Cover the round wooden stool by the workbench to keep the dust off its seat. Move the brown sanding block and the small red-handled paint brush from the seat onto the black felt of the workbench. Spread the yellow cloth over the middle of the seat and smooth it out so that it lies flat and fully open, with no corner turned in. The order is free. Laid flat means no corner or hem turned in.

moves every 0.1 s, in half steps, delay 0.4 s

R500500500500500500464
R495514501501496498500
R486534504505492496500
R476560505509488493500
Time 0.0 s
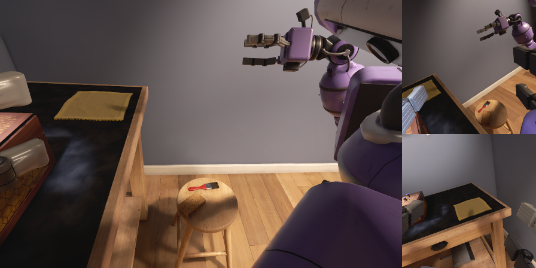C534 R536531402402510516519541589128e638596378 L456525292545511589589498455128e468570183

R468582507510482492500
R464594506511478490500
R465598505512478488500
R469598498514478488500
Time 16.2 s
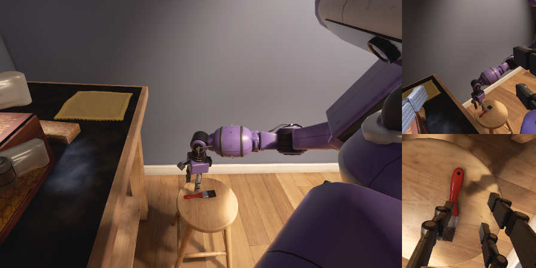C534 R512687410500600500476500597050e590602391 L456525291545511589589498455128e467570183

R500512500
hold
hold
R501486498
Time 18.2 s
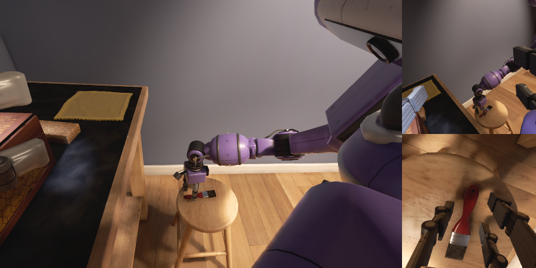C534 R510694403500600500475500597050e588605388 L456525292545511589589498455128e468570183

R500500500500500500460
R500500500500500500460
R500500500500500500460
hold
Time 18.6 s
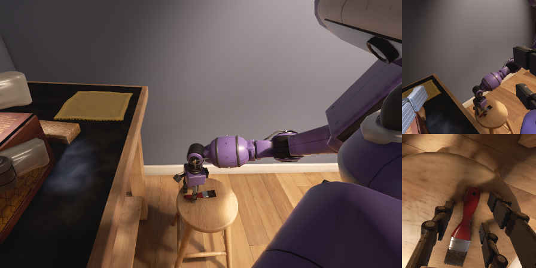C534 R510696403500600500475500597050e587605387 L456525292545511589589498455128e468570183

hold
R500500500500500500470
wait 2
R500496500
R500476500
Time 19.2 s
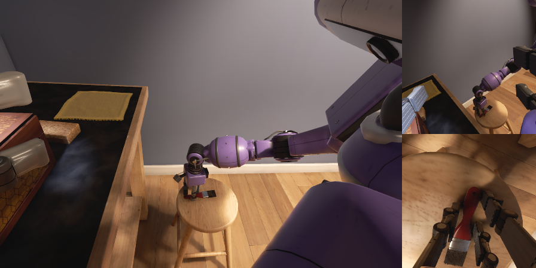C534 R510696403500600500475500597021e587605387 L456525292545511589589498455128e468570183

R500450500
R496422500499502502500e519480518
R492404498500506504500e523476520
R486396496499508509500e523474523
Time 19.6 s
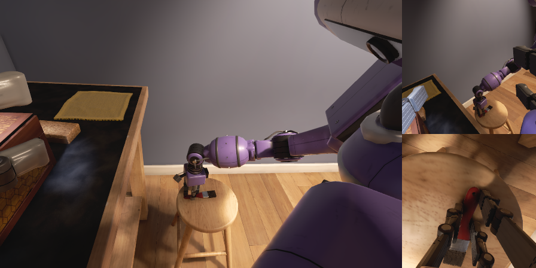C534 R509696403500600500475500597020e587605387 L456525292545511589589498455128e468570183

R481394493497512512500e523474520
R476396490495516516500e519478516
R471396490498518520500
R469398489497518521500
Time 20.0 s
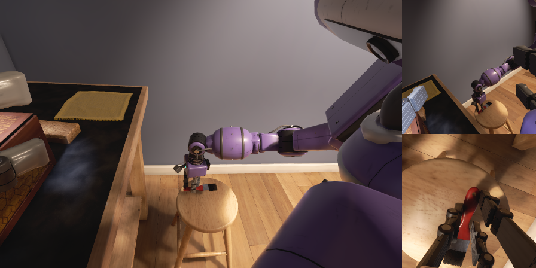C534 R509680403498600501477499597020e592601391 L456525292545511589589498455128e468570183

R467398490497520521500
R467398490497520521500
R467396490498520522500
R467396490498520522500e492494505
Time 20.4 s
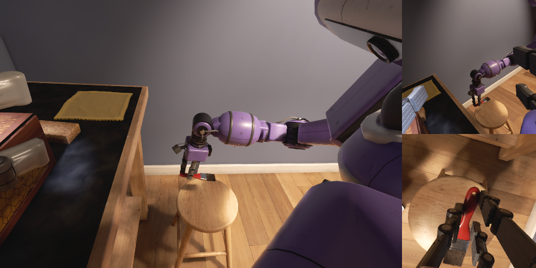C534 R504656401485599501488498599020e597596395 L456525292545511589589498455128e468570183

R467398490497520521500e486496504
R468398491497518521500e480494507
R468398491498518522500
R468398488498520522500
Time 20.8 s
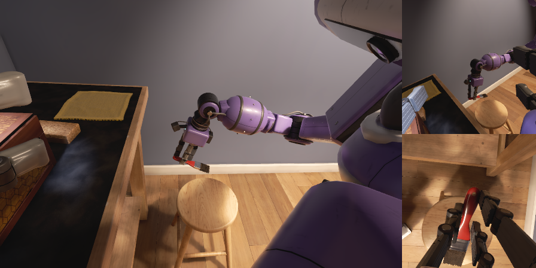C534 R496633399469595503504498600020e598592397 L456525292545511589589498455128e468570183

R465398489497520521500
R465398489498522520500
R463400488496524519500
R460402486494526518500
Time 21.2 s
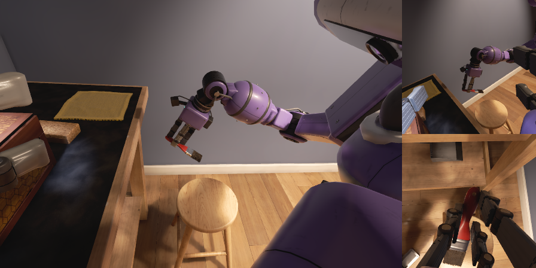C534 R489610397454589507519502598020e594591399 L456525292545511589589498455128e467570183

R456404481494528515500e429446518
R452414479492530509500e433414530
R452426479490532506500e433400528
R453442477487534499500e428408516
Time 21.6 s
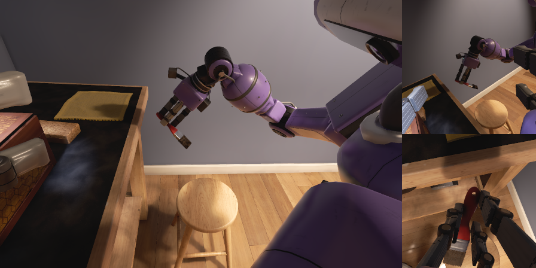C534 R482587394443581515535508593020e583587401 L456525292545511589589498455128e467570183

R454458475484532495500e426416503
R454474475483530493500e431426494
R458486477484528488500e436430490
R462496478481528484500e441436486
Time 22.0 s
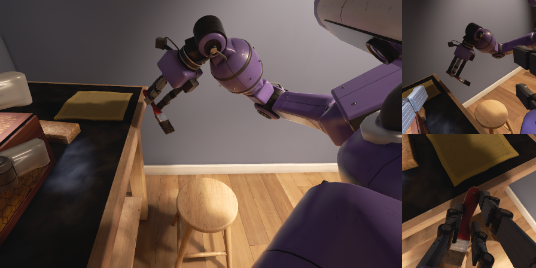C534 R471568390441577524555516582020e568571406 L456525292545511589589498455128e467570183

R463506476481526484500e446442482
R465512477482524483500e451444480
R466516475481524482500e453448477
R465516477481524482500e454454473
